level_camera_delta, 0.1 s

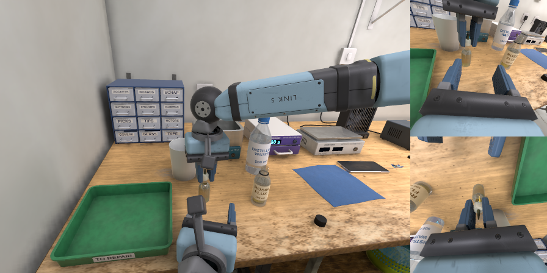R 13 281 402, 0 100 0, -98 0 -20, 17. L 30 306 306, 16 1 99, 99 0 -16, 63. Camera 363, 2 41 91, 100 -5 0

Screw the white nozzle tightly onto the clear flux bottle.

R500505500500500500496 L500500500
